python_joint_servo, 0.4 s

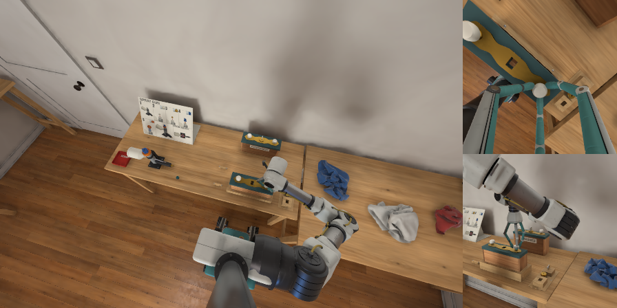R joints 41 40 -66 130 55 -104 155, 402 -107 178, 0 0 -100, 22 -98 0, 28, tips 0 -20 199, 17 10 200, -18 11 199. Torso joints 521. Base. Camera 36 9 1245, 43 12 -89, 27 -96 0
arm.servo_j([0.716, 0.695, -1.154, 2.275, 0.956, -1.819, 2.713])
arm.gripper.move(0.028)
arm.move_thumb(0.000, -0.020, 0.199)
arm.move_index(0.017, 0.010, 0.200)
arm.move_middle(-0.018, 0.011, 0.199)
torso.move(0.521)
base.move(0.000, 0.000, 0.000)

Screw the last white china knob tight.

arm.servo_j([0.850, 0.747, -1.302, 2.287, 1.015, -1.716, 1.818])
arm.gripper.move(0.035)
arm.move_thumb(0.000, -0.024, 0.199)
arm.move_index(0.022, 0.012, 0.200)
arm.move_middle(-0.021, 0.013, 0.200)
